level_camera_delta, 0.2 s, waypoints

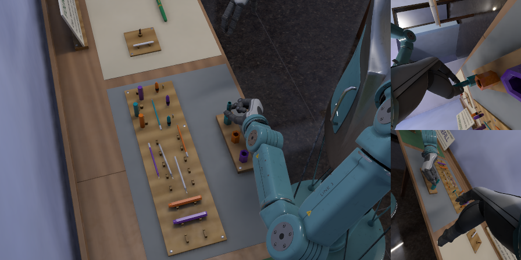R 132 893 1008, 0 100 0, -65 0 -76, 96, tips 15 -12 123, 21 106 124, 4 106 125. L 100 1028 786, -68 52 51, -58 3 -81, 2, tips 15 -35 124, 16 -59 126, 7 -45 63. Base. Camera 1097, 0 82 57, 100 0 0

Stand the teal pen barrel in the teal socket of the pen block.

R500500500 L500500500500500500501t500501500i500499500m500501500 B500500500
